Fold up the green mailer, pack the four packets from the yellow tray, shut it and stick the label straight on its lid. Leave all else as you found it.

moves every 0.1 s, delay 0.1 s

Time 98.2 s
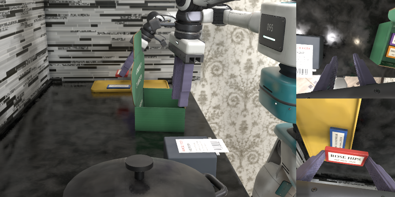C517 R477585629446584502498501400103e582524649 L521572476493599510474489596040e571490412

R560490464
R560491462499502499500
R558491459
R548493451500502498500e501493500
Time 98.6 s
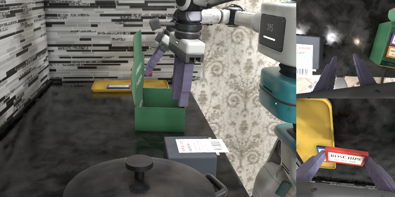C517 R503581613446584503495500400103e599526655 L521571476493599510474489596040e571490412

R535497441500502498500
R522499433500502499500
R514500430
R503501430500501499500e429478459
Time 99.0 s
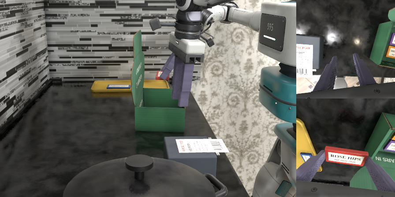C517 R517579586446584505492500400103e590522652 L521572476492599509474489596040e571490412

R490502431499502499500e430479446
R483503433e439485440
R482503435e450493439
R484502444e464496447
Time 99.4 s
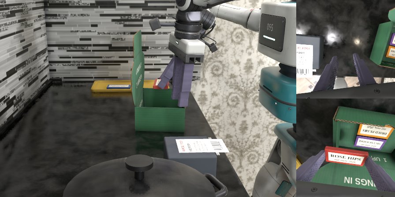C517 R512580557447585506489501401103e560514630 L521571476492599509474489596040e571490412

R486502455
R491501472
hold
R499500499
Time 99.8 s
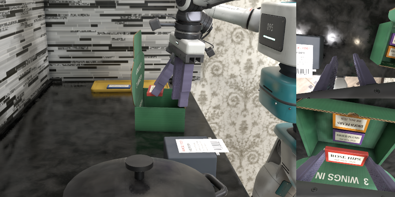C517 R507581540448585506489500401103e548513611 L521572476492599510474489596040e571490412

hold
hold
hold
R498514501
R497529501
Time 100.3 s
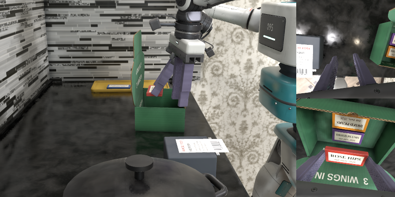C517 R507581541447585505490500401103e548513611 L521571476492599510474489596040e571490412

R497536500
R498535500
R499528500
R500519500500500500513e498507497
